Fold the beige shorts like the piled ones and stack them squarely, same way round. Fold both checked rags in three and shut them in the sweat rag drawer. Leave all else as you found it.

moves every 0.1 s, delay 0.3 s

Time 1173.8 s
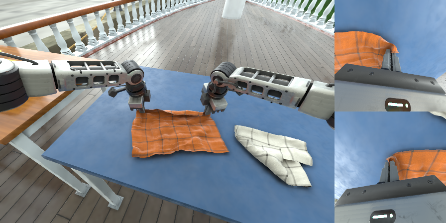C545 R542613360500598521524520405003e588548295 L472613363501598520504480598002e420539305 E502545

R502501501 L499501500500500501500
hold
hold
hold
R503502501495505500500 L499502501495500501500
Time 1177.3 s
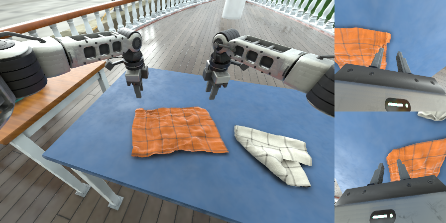C545 R543595368500600508513508401036e578539301 L470595371500600507504493600036e430532308 E502545

hold
R496500495500496500500 L500501500500503500500
R489500486499490500500 L499502500500509501500
R485501480499487500500 L498502499500513501500
R483501478499486499500 L498502499500515501500
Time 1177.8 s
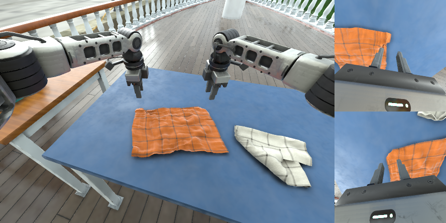C545 R543595368500600507514507401036e577539301 L470595371500600507504493600036e430532308 E502545

R481501479498485499500 L498503499499515501500
R480501479498485500500 L498504499499514501500
R480502479498486500500 L498504499500514501500
R480502480498486499500 L497504499500515501500
R478502480499485500500 L497505499500515501500
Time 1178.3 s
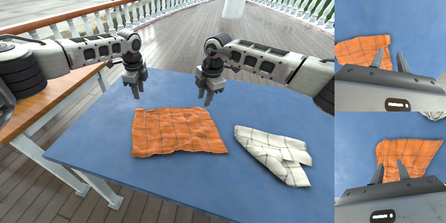C545 R534595357500600505539505408036e581539300 L469597371500600506530494595036e429533308 E502545

R477502480499485500500 L498505499500514501500
R478502481498486500500 L499504499499514501500
R477502481498486500500 L498504500499514501500
R476502481499485499500 L498505500500514501500
R476502481499485499500 L499505500500515501500
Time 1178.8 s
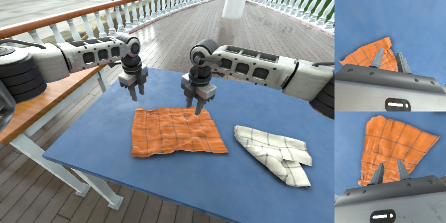C545 R522596346499600502563502422036e580541300 L468599370500600506555495583036e428535307 E502545

R476503481499485500500 L499506499500515501500
R475505481499485500500 L499506499500514501500
R474505482500485500500 L498506500500514501500
R473506483500484500500 L499506501500514501500
R472508483500484500500 L500506500501514501500
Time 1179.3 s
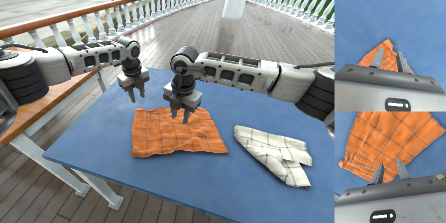C545 R509598335500600500582500443036e574542302 L467602370500600505576497565036e428537307 E502545

R471510483500485500500 L499507500501514501500
R470511483500485500500 L498508499500514501500
R469511484500484500500 L499508499500514501500
R469512484500484500500 L499507500500514501500
R468513484500484501500 L499508501500514501500
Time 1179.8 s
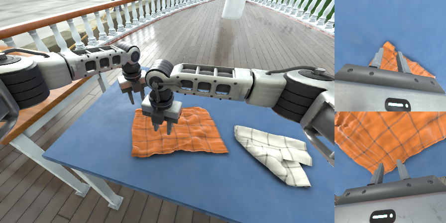C545 R493602326500600500595500470036e563544303 L466606370499600506591498542036e428539307 E502545

R467513485500484501500 L499509500500514500500
R466513486500485500500 L499509500500514501500e499501499
R473510489500488500500 L499506500501511501500
R488505494 L500502500
L500500500500501500500
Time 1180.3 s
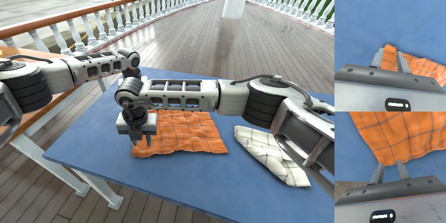C545 R475609317500600500600500501036e548547303 L466610370499600506599500516036e428541307 E502545

hold
hold
R500508501 L500509497
R499516502 L501517494
R499517502 L501518495
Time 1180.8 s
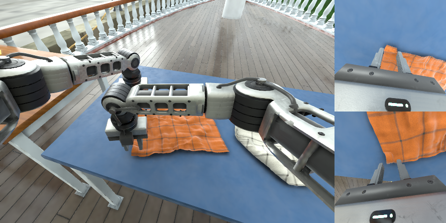C545 R470610315500600500600500509036e541548302 L466610370499600507600500508036e428540307 E502545

R499513501 L501513497
R500510500500500500500 L501509498
R500507500 L500506499
R500504500 L500504500
R500503500 L500503500
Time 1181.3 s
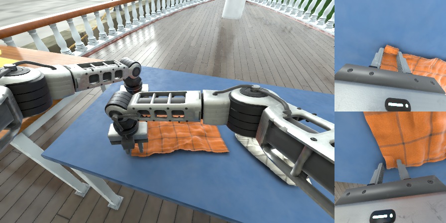C545 R470617315500600500600500508036e540551301 L466617368499600507600500508036e427543306 E502545

hold
hold
R500502500500500500495 L499503500499500500495
hold
hold
hold
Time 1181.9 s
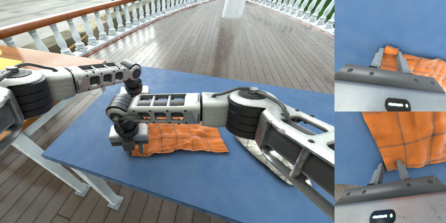C545 R470619316500600500600500508036e540552301 L466618368500600507600500508036e428544306 E502545

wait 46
R500502500499500501495 L499503500500500501493
hold
hold
R499502500500500500497
hold
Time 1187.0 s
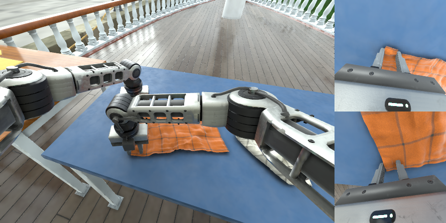C545 R470619316500600500600500509027e540552301 L466618368500600507600499508029e428545306 E502545

hold
R500502500500501500497 L499503500500500500495
R500502500500500500497
hold
hold
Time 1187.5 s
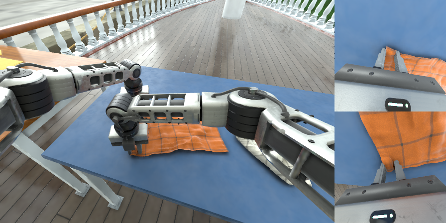C545 R470619316500600500600500509023e539552301 L466618368500600507600500508024e428544306 E502545

R500502500500501501493 L498503499500500501495
hold
R499502500500500500500
L499503500
R500502500500500500493 L499503500499500501493
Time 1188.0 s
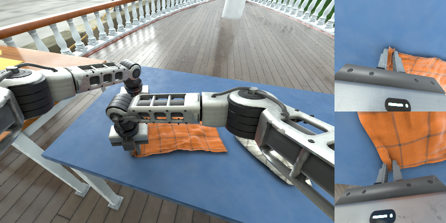C545 R470619316500600500600500508014e540552301 L466618368500600507600499508015e427544306 E502545

R500502500500500500493 L499503500499500501493
L498503500500500501495
L498503500500500500495
hold
hold
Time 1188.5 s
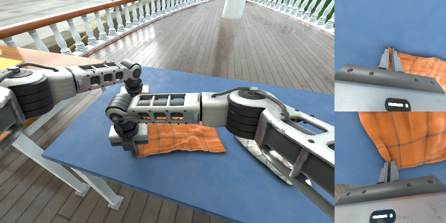C545 R470619316500600500600500508005e539552301 L466618368500600507600500508009e428545306 E502545

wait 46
R500499500 L499500499
R501495500 L499497499
R503490501500500501495 L501492500
R505486501 L505486501501500500500
R509483501500500501500 L509483501502500499500
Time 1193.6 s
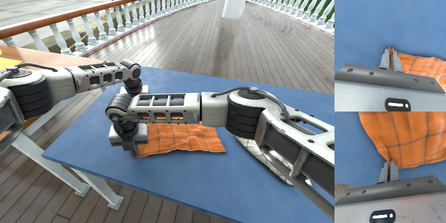C545 R470619315500600500600500508004e539552301 L466618368500600507600499508008e427544306 E502545

R512482502 L511482501
R514483502499500501500 L512482501501499499500
R516484502499500501500 L515483501502500499500e505489503
R517485502500500502500 L516486501502500499500e507490503
R518487502500500502500 L518487502502500498500
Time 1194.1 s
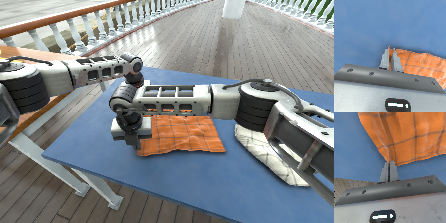C545 R474611316499600500600501508002e545548302 L469611368501600509600499508008e427541307 E502545

R521489502499500502500 L519488502502500498500
R523490502499500502500 L521489502503500498500
R524492503 L522492502503500498500
R523495502500500502500 L522495502503500498500
R523500502 L522500502503500498500
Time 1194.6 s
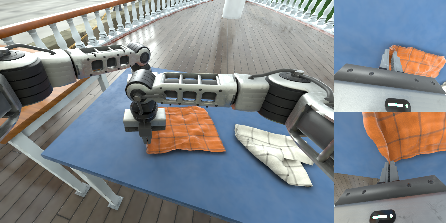C545 R484603317495600499600505508002e557545304 L479603369503599512600496508008e431536308 E502545

R524505503499500502500 L522505502503500498500
R524510503499500502500 L522511502503500498500
R523513503500500502500 L522513502503500498500
R521514502500500502500 L520514502503500499500
R519514502500500502500 L518514501502500498500
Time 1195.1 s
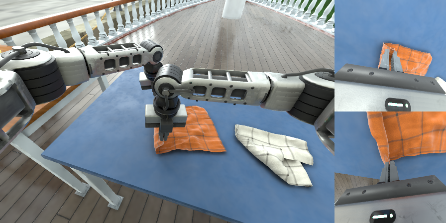C545 R497601318492600499599508508002e571544302 L491601370507598518599492508008e438537309 E502545

R517514502 L515513501502500498500e513505500
R515512502500500501500 L513512501502500499500
R513512501 L512511502
R512512501500500501500 L511512501501500499500
R510512501500500501500 L510511501502500499500
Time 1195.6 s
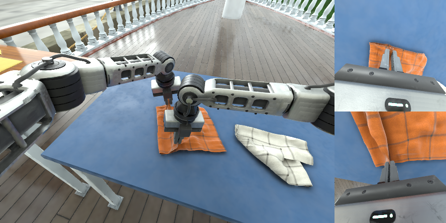C545 R508608320488599499599512508002e583548297 L501609370510597522599488508008e446541308 E502545

R507511501499500502500 L507511501502500499500
R505507501 L504507500
L501502500
hold
hold
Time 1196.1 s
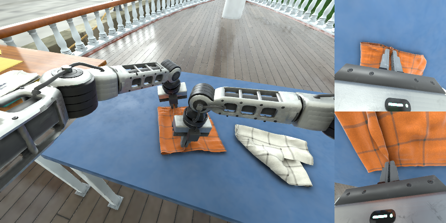C545 R514615320486599498599514508002e588551294 L507615371512596525599486507008e452545307 E502545

hold
hold
R499500500
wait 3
R500501500501500497500 L500500500502500502500
R500501500501500494512 L500500500503499503510
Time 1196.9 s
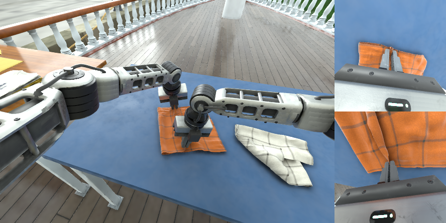C545 R514615320486599498599514508002e588551294 L507615371512596525599486507008e452545307 E502545

R499501500501500494500 L500499500502499502507
R499501500501500496516 L499500500501500502512
R499500500500500497500
R499500500500500497515 L499500500500500501521
R499501500500500497500 L498500500
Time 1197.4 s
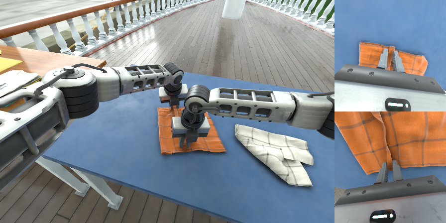C545 R514616320493600499599507508027e585551296 L507615371508596528599489507015e452545307 E502545

L499500500500500501500
R502500500500500499500 L502501500
R505501500 L506501500
R508501501 L509501500
R510501501 L510501501
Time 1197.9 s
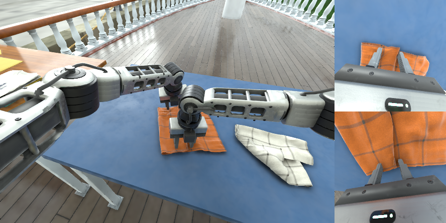C545 R514616320498600499600502508044e583550297 L507615371506596528599491507044e453545307 E502545

R513501501 L513501501
R515501501 L514501501
R516500501 L516500501
R516500501 L517500502
R514500501 L515500502
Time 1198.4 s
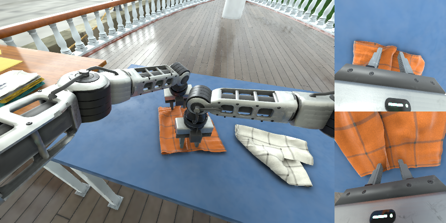C545 R519617321498600499600502508044e586550295 L512616372507596528599491507044e459546306 E502545

R511499501500500500497 L511499501500500500497
R507492501 L506493500
R504484500 L504486500
R502477500 L502479501
R501474500500500500497 L501475500500500500496
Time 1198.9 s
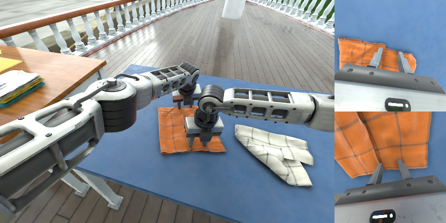C545 R527616321498600499600502508041e592549292 L520615372506596528599491507041e473547301 E502545

R498475500 L498476500
R495478500 L496479500
R493480500 L492480500e485485508
R492483499 L491482499
R494489500 L494489499
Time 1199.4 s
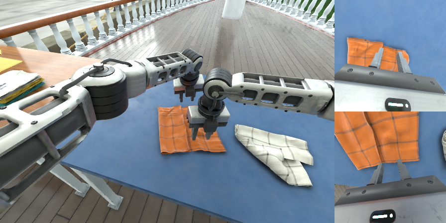C545 R527603322498600500600502508038e594544292 L520604372506596528599491507037e469541304 E502545

R498497500500500499497
hold
hold
hold
hold
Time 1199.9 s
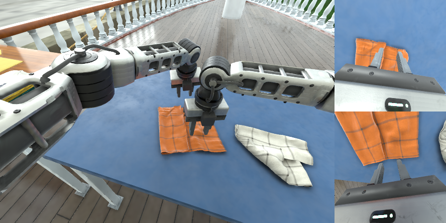C545 R524597321499600500600502509035e592541294 L517598372506596528599491507037e463536306 E502545

B500500496
B500500483
L500500500 B500500466
R501500499 L502500500 B500500451
R501500499500501501500 B500500441
R501500500 B500500436
R501500500500500500500 L500500500 B500500437
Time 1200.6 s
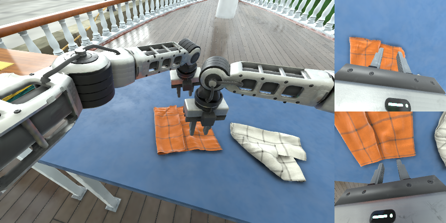C545 R524598321499600500600501509035e592541294 L517598372507596528599491507037e463536306 E502545

B500500444
B500500457
R499500500 B500500473
L498500500 B500500489
R498500500
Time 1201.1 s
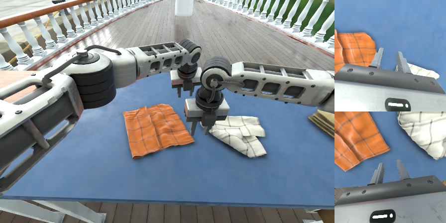C545 R525598321498600500600502508035e592541294 L518598372506596528599491507037e463536306 E502545

hold
hold
L500500500
hold
hold
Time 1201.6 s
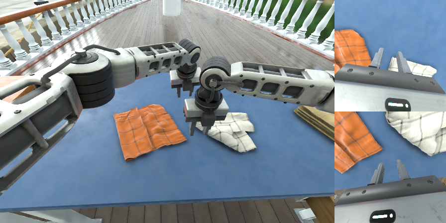C545 R524598321498600500600502508035e592541294 L517598372506596528599491507037e463536306 E502545

R499500501500499500500 L497500500500499500500
R492501506500495500500 L480501501498495501500
R485501511500490499500 L463501502496490502500
R483502513500488499500 L458502502495488501500
R485503512500488500500 L462503501495488501500
R488504510501488500500 L468504500495488502500
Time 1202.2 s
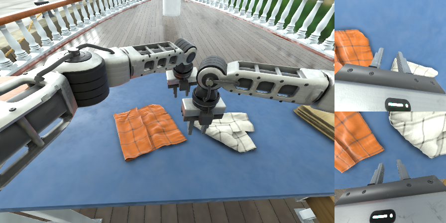C545 R522598323498600500599502513035e590541295 L511598372504596526599493513037e460536307 E502545

R490505508501488499500 L474505500495488502500
R493506505500488499500 L482506500496488502500
R496508503500489500500 L488507501496489502500
R499511502501493500500 L495510501497493501500
R500514501 L499514500
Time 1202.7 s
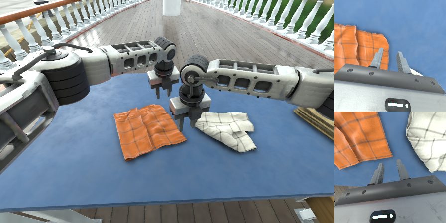C545 R515600329500600500593500536035e581541299 L493600373496598518593497536037e449537309 E502545

R499519500500500500500 L500519500499500500500
R500521500 L500521500499500500500
R500514500 L501514500
hold
hold
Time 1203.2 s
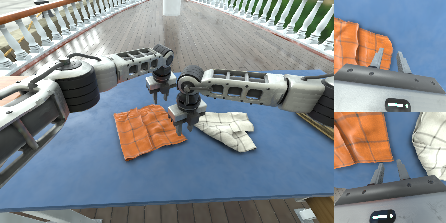C545 R514608329500600500590500544035e579544299 L491608373494599513590500544037e453541308 E502545

hold
R499508500 L500508499
R497515501 L500515497
R497516501 L500516497
R498512500 L500512498
R499509500 L500509499
